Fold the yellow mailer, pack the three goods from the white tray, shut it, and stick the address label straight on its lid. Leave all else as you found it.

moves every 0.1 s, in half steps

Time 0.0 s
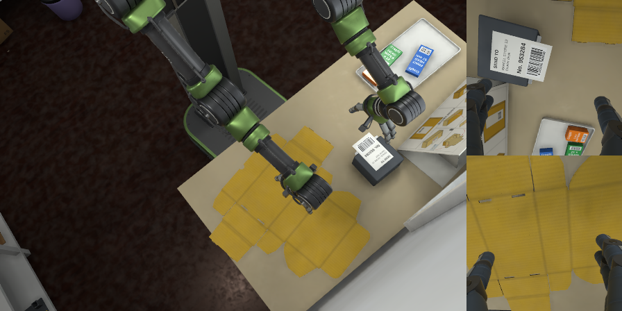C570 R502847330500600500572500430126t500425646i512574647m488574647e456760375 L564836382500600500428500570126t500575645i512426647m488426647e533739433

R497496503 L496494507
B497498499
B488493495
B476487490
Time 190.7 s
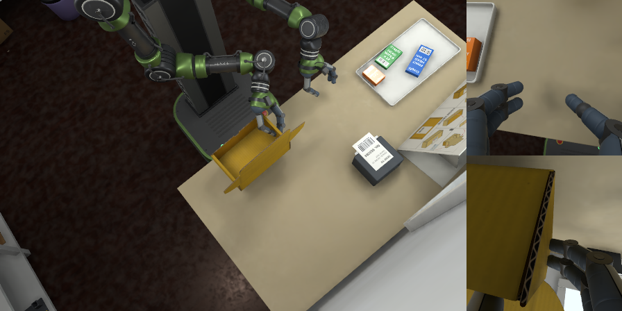C570 R488855388536562430574527562005t500489644i512513646m488508646e397809435 L532861431539587471424513436054t500536645i512465647m488465647e459808516

R497556501
R499550502
R499540502
R496528502
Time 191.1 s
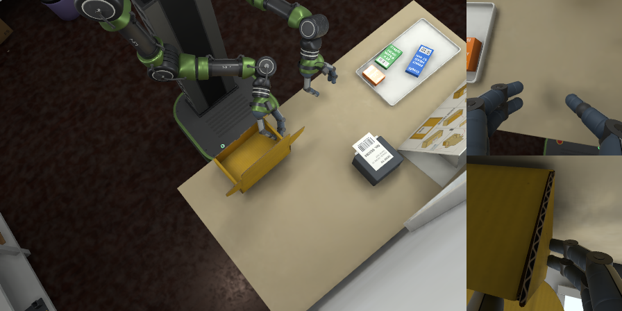C570 R488864387536562430574527561005t500489644i512513646m488508646e399809435 L532861431539587471424513436054t500536645i512465647m488465647e459808516

R496516502
hold
hold
hold
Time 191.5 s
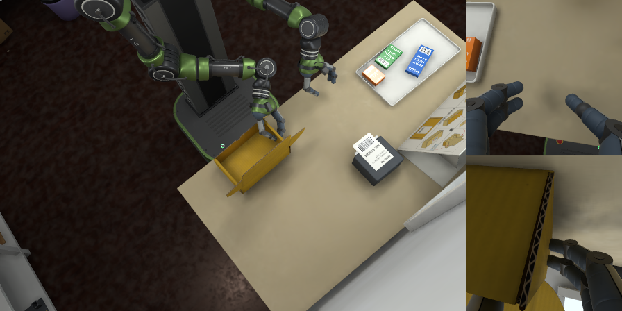C570 R488866388536562430574527561005t500489645i512513646m488508646e400809435 L532861431539587471424513436054t500536645i512465647m488465647e459808516

hold
Rt500510495i500493497m500493497
Rt500499500i500499500m500499500
Rt500499500i500502500m500501500
Rt500498500i500503500m500503500
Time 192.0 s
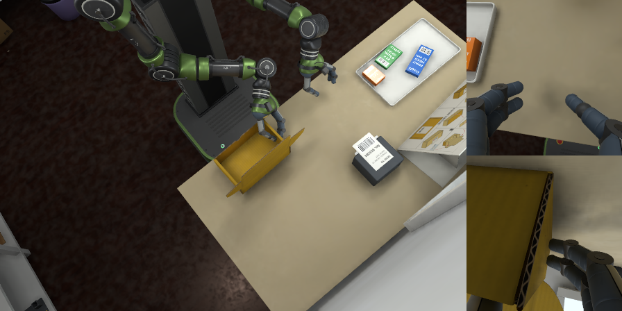C570 R488866388536562430574527562008t500486645i512514646m488509646e400809435 L532861431539587471424513436054t500536645i512465647m488465647e459808516

Rt500497500i500504500m500504500
Rt500492500i500509500m500511500
Rt500483500i500516500m500519500
Rt500480501i500519501m500522501
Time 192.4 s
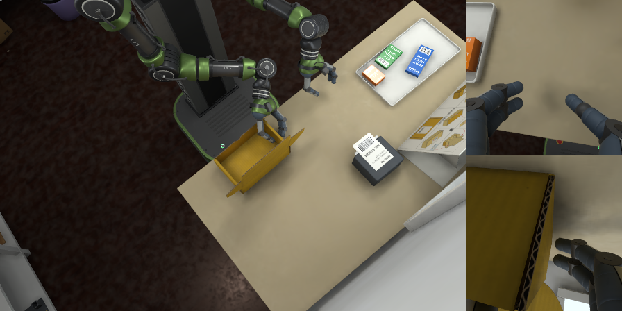C570 R488867388536562430574527562025t500479645i512522646m488519646e400809435 L532861431539587471424513436054t500536645i512465647m488465647e459808516

Ri500513501
Rt500492500
hold
hold
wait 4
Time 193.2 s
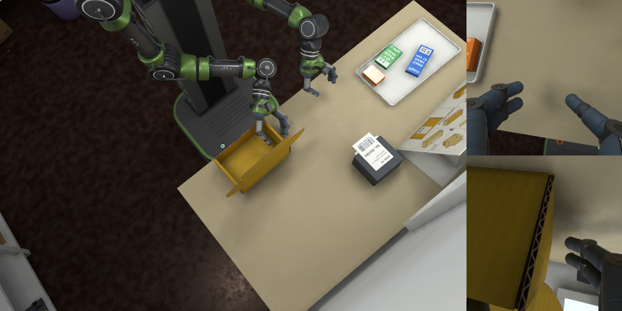C570 R488867388536562430574527562054t500464645i512535647m488535647e400809435 L532861431539587471424513436054t500536645i512465647m488465647e459808516

R499476502
R499450502
R493424507
R487410513501500498500
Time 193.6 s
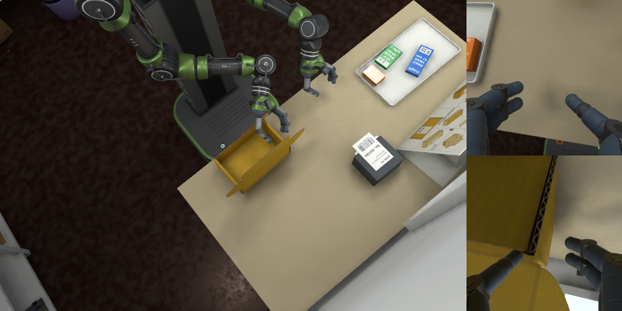C570 R488861388536562430574527562054t500464645i512535647m488535647e397809435 L532861431539587471424513436054t500536645i512465647m488465647e459808516

R479406517
R474412514505504496500
R462438504517510492500
R446466491532516488500
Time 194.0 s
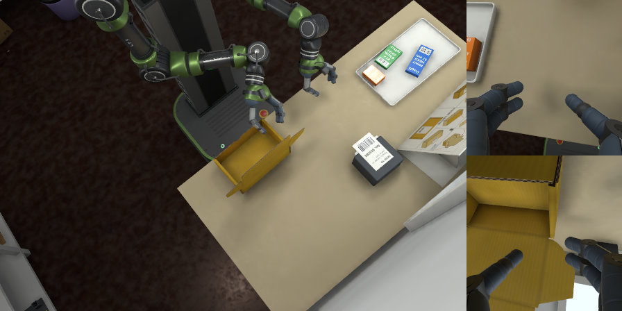C570 R484844390536564432576522561054t500464645i512535647m488535647e391810435 L532861431539587471424513436054t500536645i512465647m488465647e459808516

R419492481546524480500
R396506480555530471500
R377516491552534465500
R367522506544536462500
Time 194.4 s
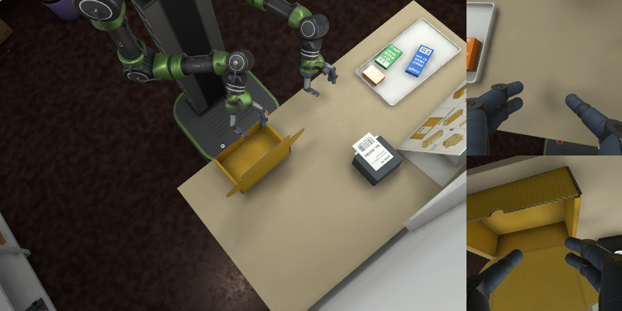C570 R470844388536576447585496552054t500464645i512535647m488535647e376809436 L532861431539587471424513436054t500536645i512465647m488465647e459808516

R363534520535536461500
R364544525528536461500
R367552528525538462500
R370556530525542462500
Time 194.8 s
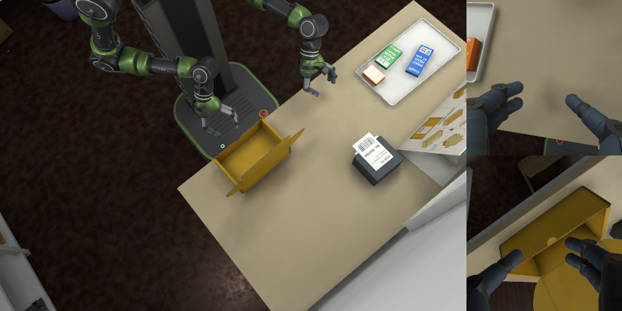C570 R442852391546577455589462525054t500464645i512535647m488535647e350802446 L532861431539587471424513436054t500536645i512465647m488465647e459808516

R377556531522544462500
R383554533520544465500
R401546531516540472500
R423536526511532479500
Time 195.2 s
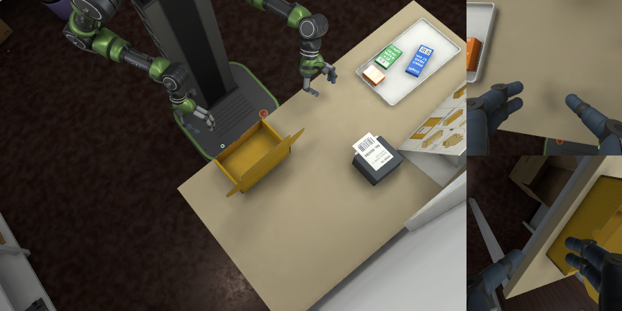C570 R421862397550572452581441495054t500464645i512535647m488535647e335790463 L531860431539587471424513436054t500536645i512465647m488465647e459808516

R456522516505520489500
R480510508
hold
R498500499500500500500
